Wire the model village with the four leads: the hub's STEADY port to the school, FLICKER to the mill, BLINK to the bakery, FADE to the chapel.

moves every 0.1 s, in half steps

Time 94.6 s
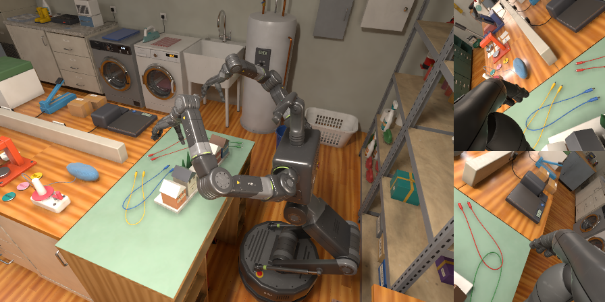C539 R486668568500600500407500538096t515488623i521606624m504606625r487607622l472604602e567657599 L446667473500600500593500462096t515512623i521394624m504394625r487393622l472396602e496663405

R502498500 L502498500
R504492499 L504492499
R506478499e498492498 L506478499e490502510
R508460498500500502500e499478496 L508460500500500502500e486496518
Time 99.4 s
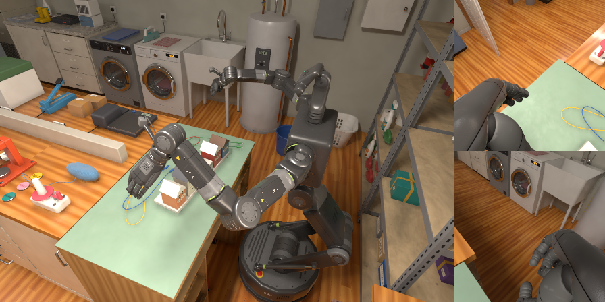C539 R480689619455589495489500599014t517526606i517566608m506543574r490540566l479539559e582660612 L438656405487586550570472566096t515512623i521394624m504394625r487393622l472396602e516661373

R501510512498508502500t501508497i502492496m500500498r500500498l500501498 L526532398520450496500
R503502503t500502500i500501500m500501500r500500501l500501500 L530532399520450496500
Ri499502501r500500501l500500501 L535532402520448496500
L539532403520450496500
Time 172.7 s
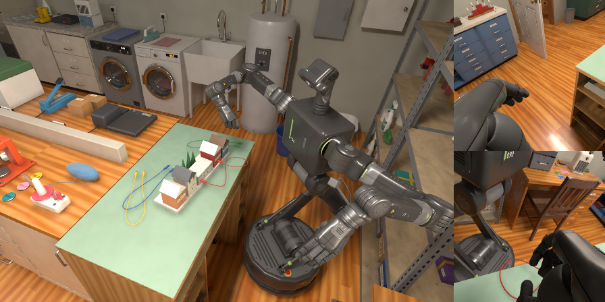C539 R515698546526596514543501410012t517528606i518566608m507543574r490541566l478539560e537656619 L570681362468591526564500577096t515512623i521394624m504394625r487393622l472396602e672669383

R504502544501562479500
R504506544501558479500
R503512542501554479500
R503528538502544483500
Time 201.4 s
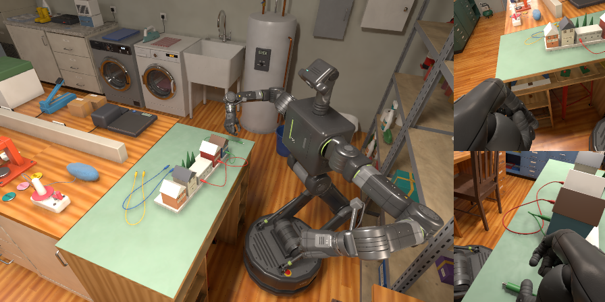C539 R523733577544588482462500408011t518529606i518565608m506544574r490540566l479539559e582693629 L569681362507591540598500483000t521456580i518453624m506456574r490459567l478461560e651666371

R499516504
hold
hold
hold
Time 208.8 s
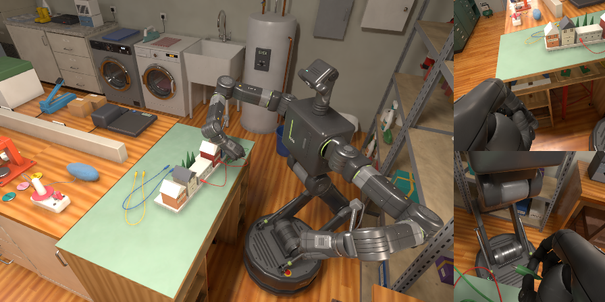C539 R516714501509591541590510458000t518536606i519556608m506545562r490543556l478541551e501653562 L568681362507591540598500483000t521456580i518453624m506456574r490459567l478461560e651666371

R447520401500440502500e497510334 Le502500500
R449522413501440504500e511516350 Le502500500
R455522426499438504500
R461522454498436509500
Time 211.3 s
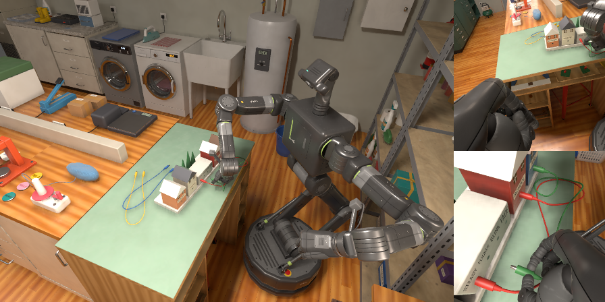C539 R491740482446584498545531584000t518535606i519556608m506545562r490543555l478543550e503658528 L568681362507591540598500483000t521456580i518453624m506456574r490459567l478461560e651666371

hold
hold
R489498507
R478498513
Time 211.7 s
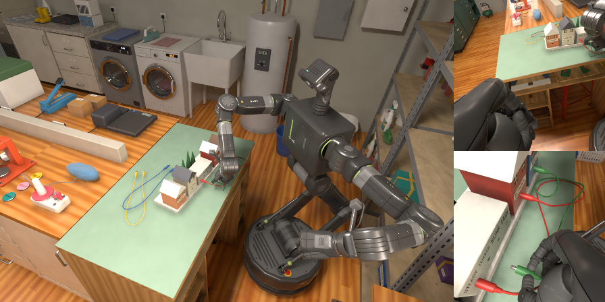C539 R490740483446584498545531584000t518535606i519556608m506545562r490543555l478543550e503658528 L568681362507591540598500483000t521456580i518453624m506456574r490459567l478461560e651666371

R471500517
R473500516
R482500510
hold
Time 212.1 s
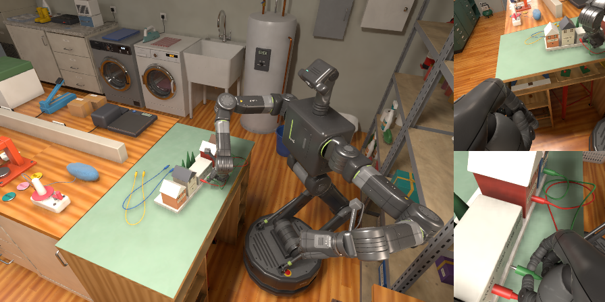C539 R486740485446584498545531584000t518535606i519556608m506545562r490543555l478543550e503658531 L568681362507591540598500483000t521456580i518453624m506456574r490459567l478461560e651666371

hold
hold
hold
R497498505
R492498508
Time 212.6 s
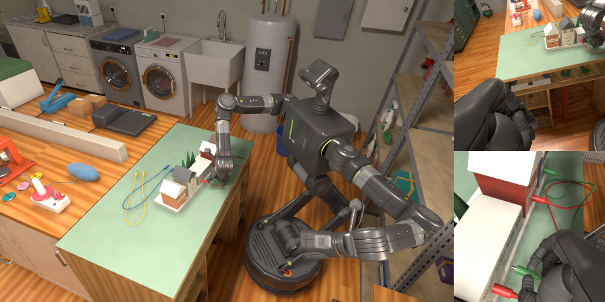C539 R486740485446584498545531584000t518535606i519556608m506545562r490543555l478543550e503658531 L568681362507591540598500483000t521456580i518453624m506456574r490459567l478461560e651666371

R488498509
R488498509
R488498509500498498500
R490496509497498497500
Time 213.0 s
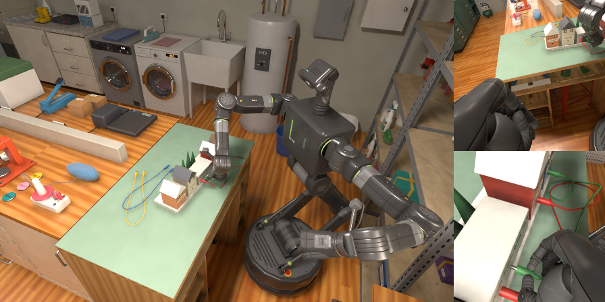C539 R483740487446584498545531584000t518535606i519556608m506545562r490543555l478543550e502658532 L568681362507591540598500483000t521456580i518453624m506456574r490459567l478461560e651666371

R490494509497496495500
R490494509t502512494i503488492r500500501
R489496507498498498500t502514493i503486491l500499501
Rt503516491i504484489
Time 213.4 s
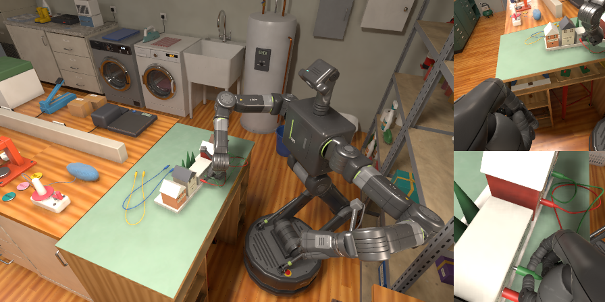C539 R483739487449586495544531584000t517536606i519556608m506545562r490543556l478542550e502658534 L569681362507591540598500483000t521456580i518453624m506456574r490459567l478461560e651666371

Rt503518490i504482487
R493498506500500500500t504520488i505480485l501500500
Rt504521487
R491496506
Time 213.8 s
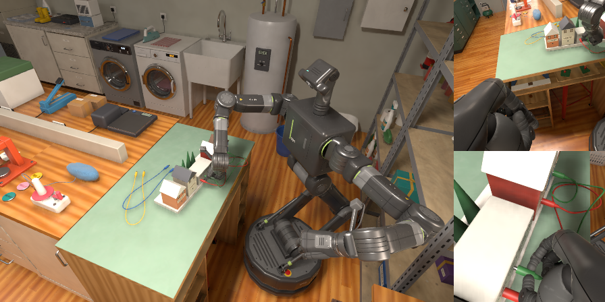C539 R482739487449586494544531584000t518536606i519556608m506545562r490543556l478542551e502658535 L569681362507591540598500483000t521456580i518453624m506456574r490459567l478461560e651666371

R487496507
R485498507
R481498508
R480498511
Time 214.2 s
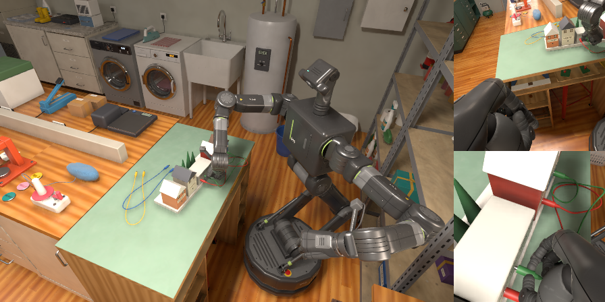C539 R482739487450586494544531584000t517536606i518556608m506545563r490543556l478542551e502658535 L569681362507591540598500483000t521456580i518453624m506456574r490459567l478461560e651666371

R478496511
R478496511
R481496508
R479498509
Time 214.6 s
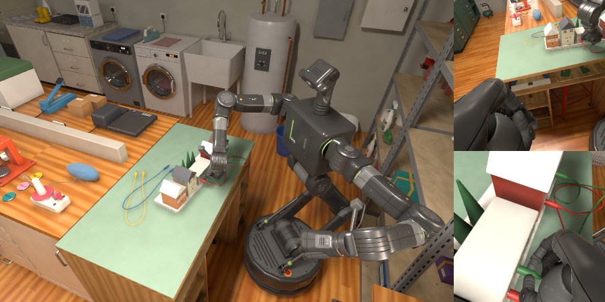C539 R481739488450586494544531584000t517536606i518556608m506545563r490543556l478542551e501658535 L569681362507591540598500483000t521456580i518453624m506456574r490459567l478461560e651666371

hold
hold
hold
R489498507
R495498507
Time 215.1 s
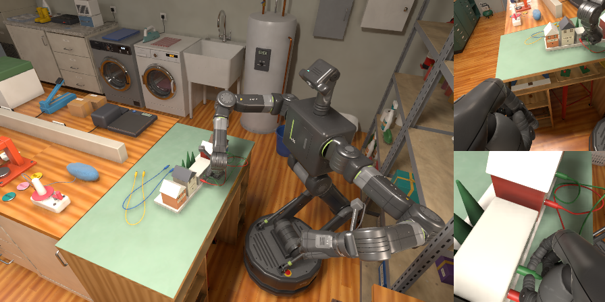C539 R481739488449586494544531584000t517536606i518556608m506545563r490543556l478542551e501658536 L569681362507591540598500483000t521456580i518453624m506456574r490459567l478461560e651666371

R503500505
R509500504
R509498502
R507498503t503521486
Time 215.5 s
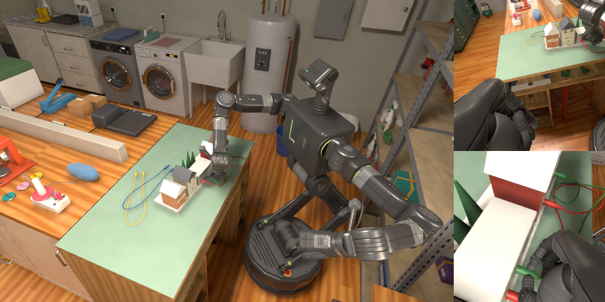C539 R481739488449586495544531584000t518536606i519556608m506545563r490543556l478542551e501658535 L568681362507591540598500483000t521456580i518453624m506456574r490459567l478461560e651666371

hold
hold
R503498503t501512494i502489494
R499498504t500499500i500499500
Ri500501500
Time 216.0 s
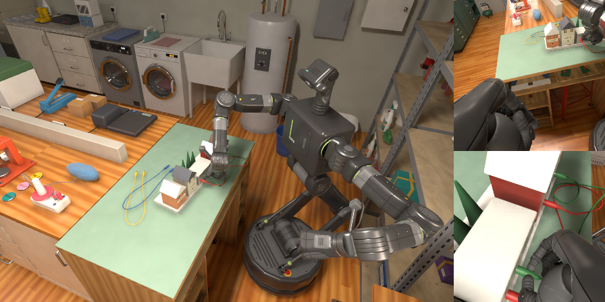C539 R482739488449586495544531584000t518535606i518556608m506545563r490543556l478542551e502658535 L568681362507591540598500483000t521456580i518453624m506456574r490459567l478461560e651666371

Rt500498500i500502500
Rt501498500i500502499
R499496504t501497501i500503500
R503488503t500494501i499506500m500499504r500498503l500499503
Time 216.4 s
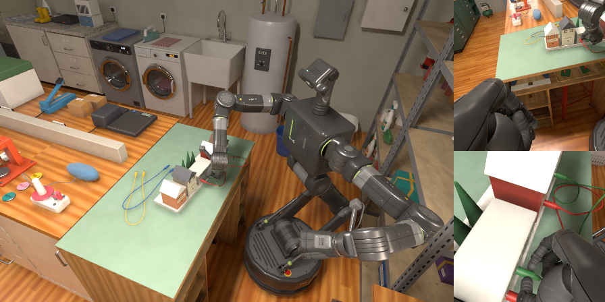C539 R481739488449586495544531584006t518532607i518559608m506545563r490543556l478542551e502658536 L568681362507591540598500483000t521456580i518453624m506456574r490459567l478461560e651666371

R511480504t499495500i499505500m500498507r500499503
R523470501t499499499m500498507r500498506l501498506
R533462499t500502499m500500506l500499503
R546450494m500500505r500500504l500500503
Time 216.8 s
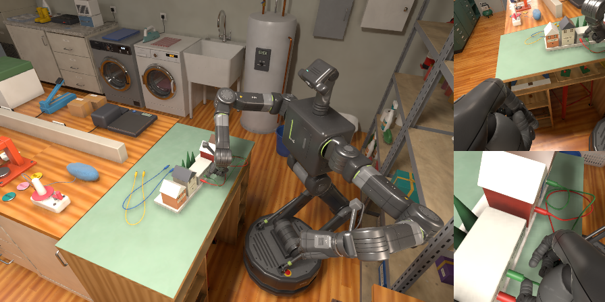C539 R486733488449586495544531584009t518529606i518564608m506543571r490541562l478540556e502654536 L568681362507591540598500483000t521456580i518453624m506456574r490459567l478461560e651666371

R553438490502500498500r500500502l500500502
R548422485511500493500m500500502r500500502
R533406482520500487500
R517394476529502483500r500500502l501500501e530450442
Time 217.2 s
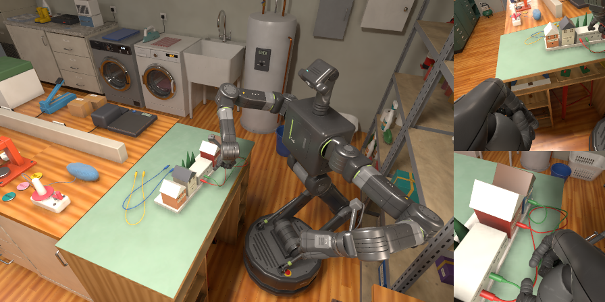C539 R494719485453588500545524586008t518530606i518564608m506543574r490541564l478540558e504647533 L568681362507591540598500483000t521456580i518453624m506456574r490459567l478461560e651666371

R509392475532502480500r500499501e543436429
R503408479529502483500r500499501e548438432
R501434485520500487500l500499501e540454450
R501466496e524474472
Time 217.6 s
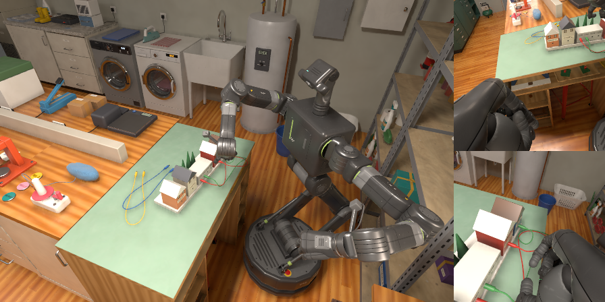C539 R496700481464591518547501588008t518530606i518564608m506543574r490540566l479539559e512635521 L569682362507591540598500483000t521456580i518453624m506456574r490459567l478461560e651666371

Re509490488
R499498504
R498498502500502500500
hold
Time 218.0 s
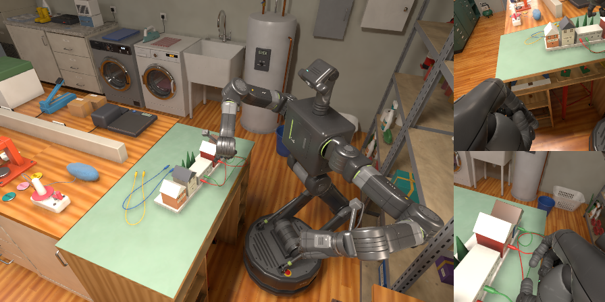C539 R496699481464591519547500588008t518530606i518564608m506543574r490540566l478539560e513634520 L568681362507591540598500483000t521456580i518453624m506456574r490459567l478461560e651666371

hold
R500494502 L500494502
R501480504e498492500 L501480504e505478503
R501462504e502474500 L501460504e507454503
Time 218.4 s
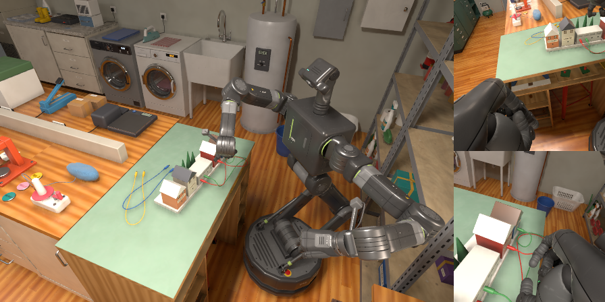C539 R496697481464591519548500588008t518530606i518564608m506543574r490540566l478539560e513634520 L568679362507591540598500483000t521456580i518453624m506456574r490459567l478461560e651665371

R501448504e506456499 L501446504e507440503
R501444504e509450496 L501442504e502442502
R500442502e509450496 L500440502e500444500
R500454502e507458494 L500452502e502450502
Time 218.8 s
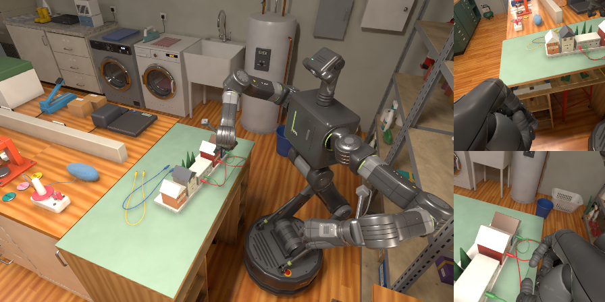C539 R496685481464591519548500588008t518530606i518564608m506543574r490540566l478539560e514624520 L569668362507591540598500483000t521456580i518453624m506456574r490459567l478461560e651653371

R500462502e505462495 L498460502e502456502
R498470502e501466494 L498468502e505456503
R498480502e501476494 L498480502e507462503
hold
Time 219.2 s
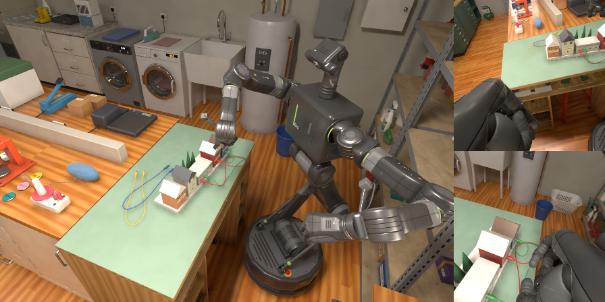C539 R496680481464591519548500588008t518530606i518564608m506543574r490540566l478539560e515617520 L568663362507591540598500483000t521456580i518453624m506456574r490459567l478461560e652643371

hold
hold
hold
hold
Lt500500501i499497501
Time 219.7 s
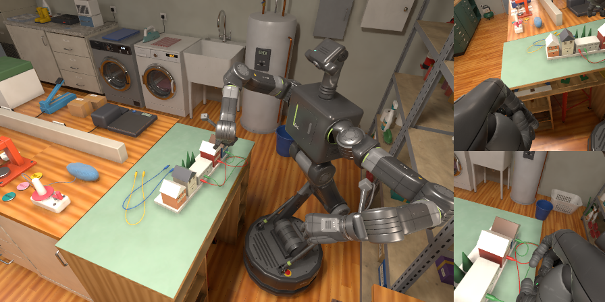C539 R496681481464591519548500588008t518530606i518564608m506543574r490540566l478539560e515617520 L568663362507591540598500483000t521456580i518453624m506456574r490459567l478461560e652643371

Lt500500511i498486504
Lt498513534i497466504
Lt495540542i498455501
Lt495550530i499457497l501500499
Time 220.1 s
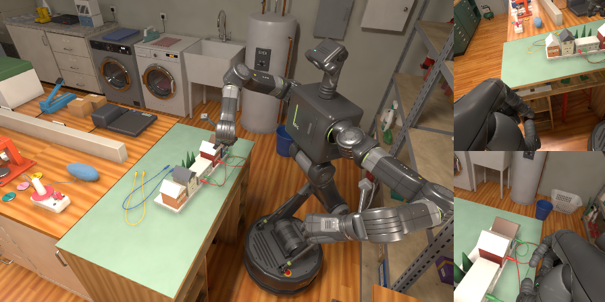C539 R496681481464591519548500588008t518530606i518564608m506543574r490540566l478539560e515617520 L568663362507591540598500483013t519468614i515424629m506456574r490459567l478461560e652643371

Lt497541510i500474496
Lt499522499i500485496
Lt499510498
Lt500505499
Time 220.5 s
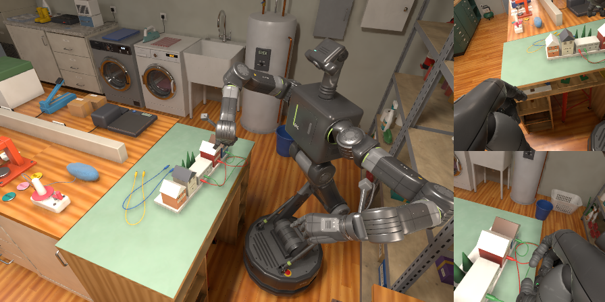C539 R496681481464591519548500588008t518530606i518564608m506543574r490540566l478539560e515617520 L568663362507591540598500483069t515511624i515396624m506456574r490459567l479461559e652643371

hold
B500501498
B502503489
B506507475
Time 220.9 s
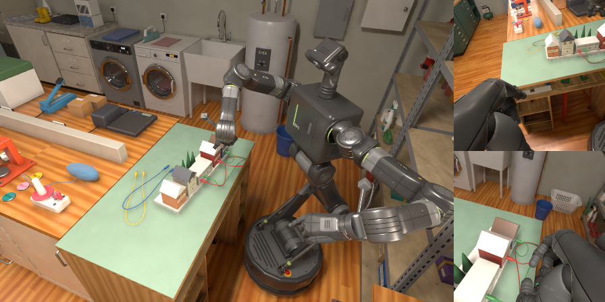C539 R496680482464591519548500587008t518530606i518564608m506543574r490540566l478539560e515617520 L567663362508591540598500482072t515512623i515395624m506456574r490459567l479461559e651643370

B509511459
L495500497 B512515446
B515518435
B517519429
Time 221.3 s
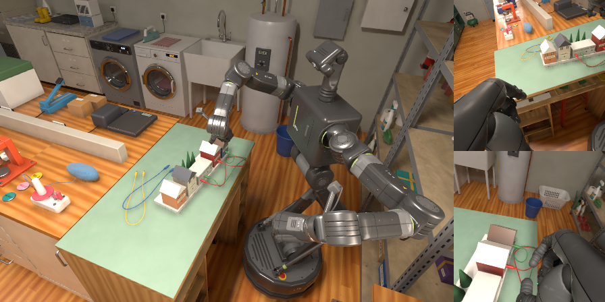C539 R493680489467591524559500581008t518530606i518564608m506543574r490540566l478539560e516617526 L549663362512591539595500470072t515513623i515395624m506456574r490459567l479461559e629643358

B517520425
B517520424
B516519428
B515518434
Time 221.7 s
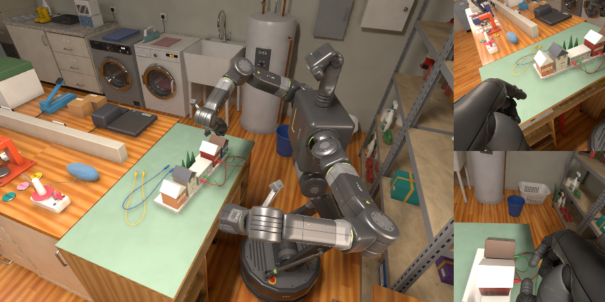C539 R488681505474591531576500565008t518530606i518564608m506543574r490540566l478539560e520617535 L512663368521591535585500448072t515513623i515395624m506456574r490459567l479461559e593643347

B513515443
B510512455
B506508470
B503504485
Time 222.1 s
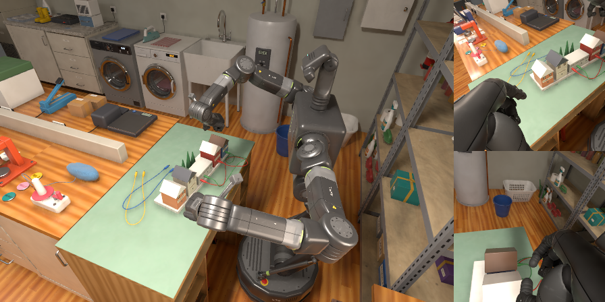C539 R487681515478591534584500554008t518530606i518564608m506543574r490540566l478539560e523617540 L492663376526591531577499437072t515513623i515395624m506456574r490459567l479461559e570643343

B501503491
B501506483
B501512467
B503517453
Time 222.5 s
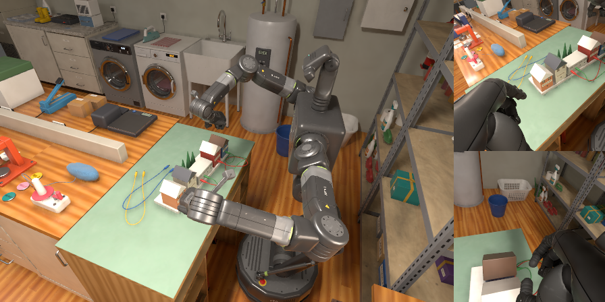C539 R489680518479591535586501550008t518530606i518564608m506543574r490540566l478539560e525617541 L489662379527592530575500434072t515513623i515395624m506456574r490459567l479461559e562643342

B504521441
B505524432
B505526425
B505526424
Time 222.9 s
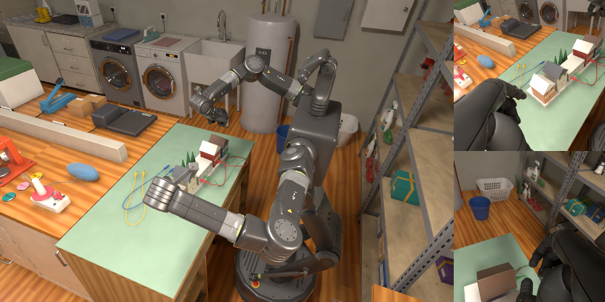C539 R494681527487591538595500532008t518530606i518564608m506543574r490540566l478539560e534617543 L465663391533591524560500420072t515513623i515395624m506456574r490459567l479461559e533643341

B505525426
B504523431
B504521439
B503517450
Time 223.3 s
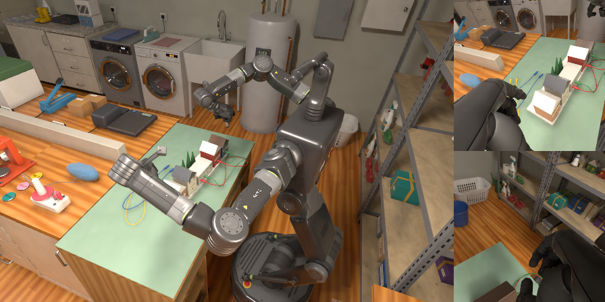C539 R502681537495591540599500512008t518530606i518564608m506543574r490540566l478539560e545617545 L447663409537591517543500410072t515513623i515395624m506456574r490459567l479461559e503643346

B502513463
B501508478
hold
hold
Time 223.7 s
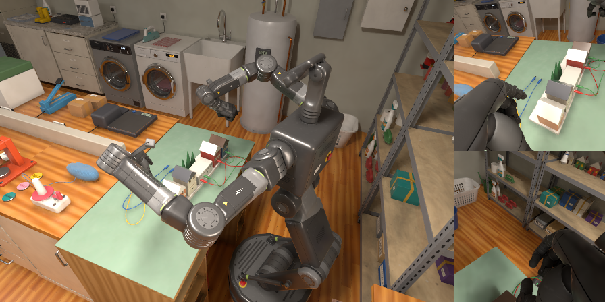C539 R505681540498591540600500505008t518530606i518564608m506543574r490540566l478539560e549617544 L440663417538591514536500407072t515513623i515395624m506456574r490459567l479461559e492643350

hold
hold
hold
R506498507498506502500
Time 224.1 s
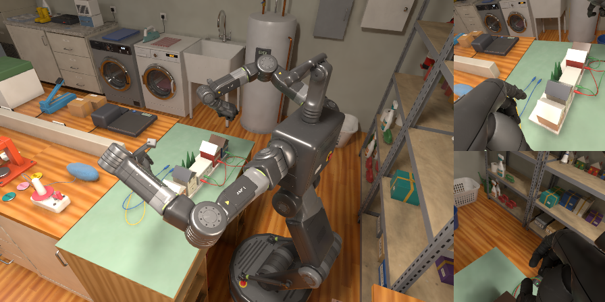C539 R506680540498591540600500505008t518530606i518564608m506543574r490540566l478539560e549617544 L441663417538591514536500407072t515513623i515395624m506456574r490459567l479461559e492643350

R513498520497516507500
R523498540496530511500
R531498556496542517500
R539498571494554520500
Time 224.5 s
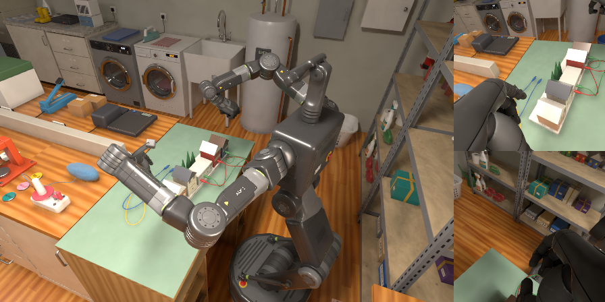C539 R509681547499592539599507486008t518530606i518564608m506543574r490540566l478539560e554616551 L441663416538591514536500407072t515513623i515395624m506456574r490459567l479461559e492643350

R542498579493562522500
R546500578493564522500
R550500575492564520500
R558502573493564516500
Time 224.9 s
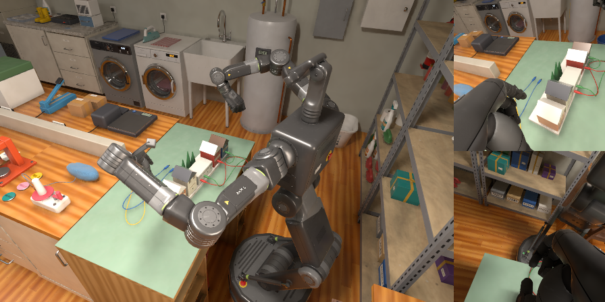C539 R518681562501594534581520445008t518530606i518564608m506543574r490540566l478539560e569617565 L441663417538591514536500407072t515513623i515395624m506456574r490459567l479461559e492643350

R561504570493566514500
R565504569494566512500e586506544
R565504569494566512500e588504537
R568504565494566510500
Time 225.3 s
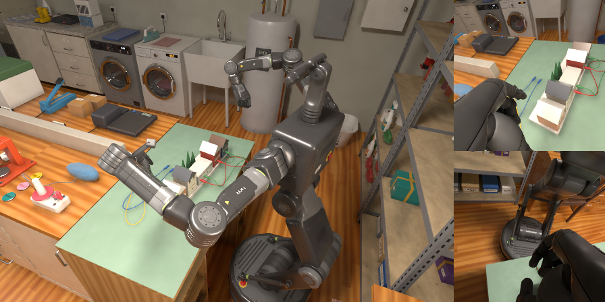C539 R530682576507596529546522414008t518530606i518564608m506543574r490540566l478539560e586619574 L441663417538591514536500407072t515513623i515395624m506456574r490459567l479461559e492643350

R571504562492568508500
R577504558491566504500
R581504558491566504500
R582504553490566502500
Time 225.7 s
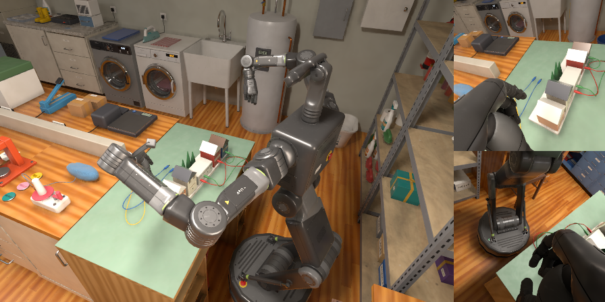C539 R546683588514597517500518402008t518530606i518564608m506543574r490540566l478539560e606623580 L441663417538591514536500407072t515513623i515395624m506456574r490459567l479461559e492643350

R585504550490566502500e603540511
R588502546490566500500e603538503
R592502543490566500500e605538494
R593502538487566499500e606544486
